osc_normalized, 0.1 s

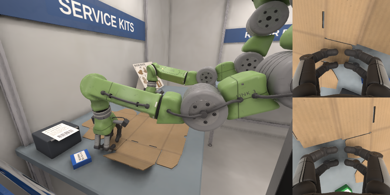R 586 -179 866, 4 21 -98, 16 96 21, 13, tips 18 -15 131, 18 15 131, -18 15 131, -18 -14 130. L 585 197 865, 4 -21 -98, -16 96 -22, 13, tips 18 14 131, 18 -15 131, -18 -15 131, -18 15 131. Base. Camera 266 547 1207, 40 -86 -31, -91 -42 -2

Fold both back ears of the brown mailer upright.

[-0.003, 0.008, -0.006, 0.000, 0.000, 0.000, 0.79, 0.000, 0.000, 0.000, 0.000, 0.000, 0.000, 0.000, 0.000, 0.000, 0.000, 0.000, 0.000, 0.000, 0.011, 0.003, 0.000, 0.000, 0.000, 0.80, 0.000, 0.000, 0.000, 0.000, 0.000, 0.000, 0.000, 0.000, 0.000, 0.000, 0.000, 0.000, 0.000, 0.000, 0.000]
